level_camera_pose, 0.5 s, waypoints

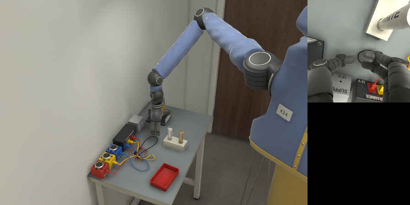R 0 1193 1526, -1 100 0, -17 0 -99, 15, tips 0 -20 158, 15 19 160, -15 18 160. Base. Camera 1243, -1 54 84, 100 2 0
R500798632499600500483500401015t500500500i500500500m500500500 B500500500

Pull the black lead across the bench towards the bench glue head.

R498809632499600501450500413015
